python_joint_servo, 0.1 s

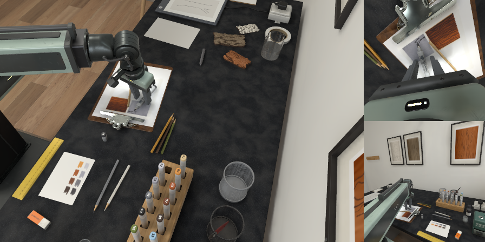R joints -25 12 7 -85 127, 539 264 770, 3 14 -99, -98 20 0, 38. Torso joints 523. Camera 862 -310 1534, -17 56 -81, 94 33 3
arm.servo_j([-0.443, 0.012, 0.114, -1.481, 2.214])
arm.gripper.move(0.038)
torso.move(0.523)

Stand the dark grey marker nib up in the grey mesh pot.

arm.gripper.move(0.000)
